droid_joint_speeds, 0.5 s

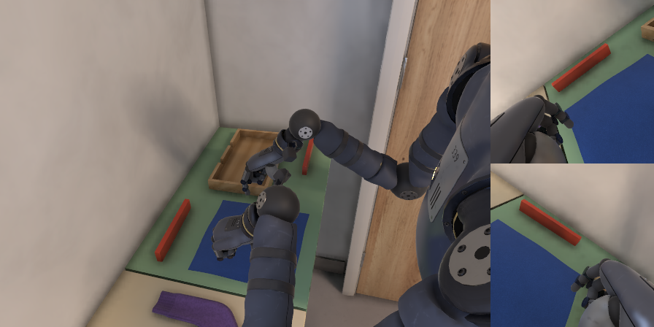R joints 10 15 -12 120 19 -89 13, 488 -162 838, -3 10 -99, 98 18 -1, 39, tips 15 9 125, 15 84 125, 6 44 74, -10 40 66, -21 39 59. L joints 36 23 -61 119 11 -97 74, 459 36 837, 0 -11 -99, -99 -11 1, 39, tips 15 -10 125, 15 -84 125, 6 -44 75, -10 -40 66, -21 -39 60. Torso joints 677. Base. Camera 196 466 1444, 38 -71 -59, -90 -43 -6

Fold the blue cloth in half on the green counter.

[-0.14, 0.01, -0.02, -0.13, -0.04, 0.26, -0.05, 0.59, 0.000, 0.000, 0.000, 0.000, 0.000, 0.000, 0.000, 0.000, 0.000, 0.000, 0.000, 0.000, 0.000, 0.000, 0.000, -0.12, 0.02, -0.07, -0.14, -0.13, 0.21, 0.03, 0.59, 0.000, 0.000, 0.000, 0.000, 0.000, 0.000, 0.000, 0.000, 0.000, 0.000, 0.000, 0.000, 0.000, 0.000, 0.000, 0.000, 0.000, 0.000, 0.000]
